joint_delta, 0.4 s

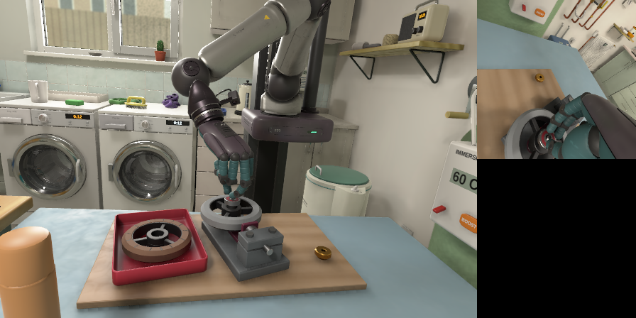R joints 10 54 -44 88 -99 -72 57, 535 -229 107, 0 1 -100, 77 64 1, 6, tips 15 37 124, 24 58 125, 6 57 125, -10 41 66, -22 39 60. Torso joints 633. Camera 1079 -318 330, -95 17 -28, 16 99 7

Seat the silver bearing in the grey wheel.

R507518510500513509483501t500500501i500500500m500500500r500500500l500500499
